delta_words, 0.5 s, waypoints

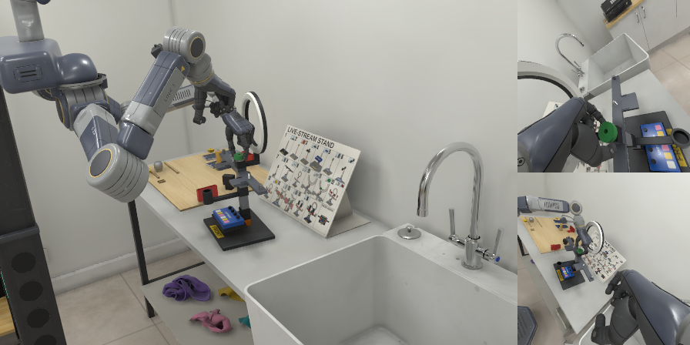R -143 336 1245, -14 98 10, 56 0 83, 23, tips 16 20 107, 17 74 107, 6 43 74, -10 40 66, -22 39 59. L -104 558 1638, 0 100 0, -70 0 72, 24, tips 16 -20 124, 15 -74 125, 7 -43 64, -9 -41 57, -22 -40 52. Base. Camera 828, -3 36 93, 100 8 0

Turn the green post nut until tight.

R left 1 tipaway 0 close 1t500500500i500500500m500500500r500500500l500500500 L left 1 near 2 ccw 60 open 5t499503500i500497500m500500509r499501508l501502505 B500500500
